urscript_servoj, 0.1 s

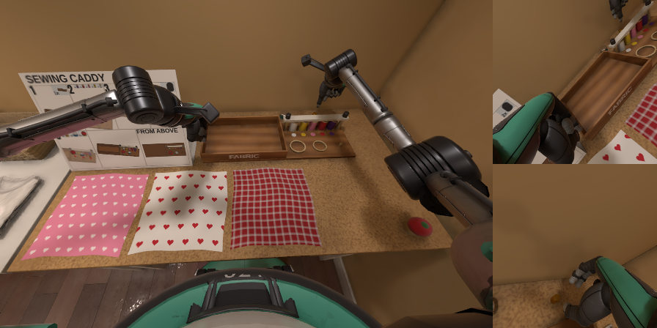R joints 63 27 -39 59 16 -72 54, 709 -331 890, 8 0 -100, 80 -60 7, 34, tips 15 23 124, 23 71 126, 7 71 125, -10 41 66, -21 39 59. L joints 75 56 -72 129 50 -77 57, 451 107 953, 0 0 -100, -96 26 0, 0, tips 21 -44 80, 17 -48 125, 6 -44 74, -10 -40 66, -22 -39 60. Torso joints 253. Base. Camera 126 -3 1294, 57 -2 -82, -4 -100 0
servoj([1.0962, 0.4798, -0.6775, 1.0372, 0.2809, -1.2609, 0.9511]) # right
rq_move(166) # right
set_thumb([0.015, 0.023, 0.124]) # right
set_index([0.023, 0.071, 0.126]) # right
set_middle([0.007, 0.071, 0.125]) # right
set_ring([-0.010, 0.041, 0.066]) # right
set_little([-0.021, 0.039, 0.059]) # right
servoj([1.3083, 0.9761, -1.2565, 2.2571, 0.8710, -1.3366, 0.9994]) # left
rq_move(255) # left
set_thumb([0.021, -0.044, 0.080]) # left
set_index([0.017, -0.048, 0.125]) # left
set_middle([0.006, -0.044, 0.074]) # left
set_ring([-0.010, -0.040, 0.066]) # left
set_little([-0.022, -0.039, 0.060]) # left
set_torso([0.253])
set_base([0.000, 0.000, 0.0000])

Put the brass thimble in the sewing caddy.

servoj([1.0812, 0.4463, -0.6849, 0.9666, 0.2378, -1.2014, 1.0043]) # right
rq_move(167) # right
set_little([-0.021, 0.040, 0.059]) # right
set_index([0.017, -0.048, 0.124]) # left
set_ring([-0.010, -0.040, 0.067]) # left
set_little([-0.022, -0.038, 0.060]) # left
